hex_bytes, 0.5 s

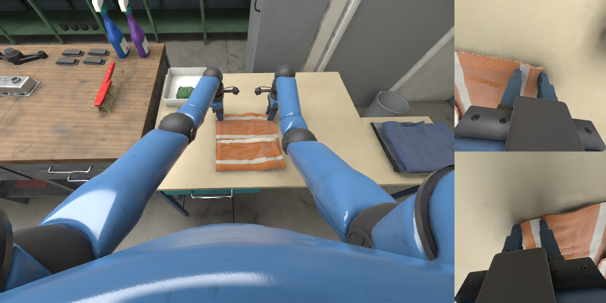R 212 696 590, -7 100 -7, 3 -6 -100, 31. L -34 695 587, 10 99 -1, -3 2 100, 30. Base. Camera 1511, 0 88 48, 100 0 0

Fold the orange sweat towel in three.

80082C8057F47F181ACB68017D581A8088067EDCCC800800800
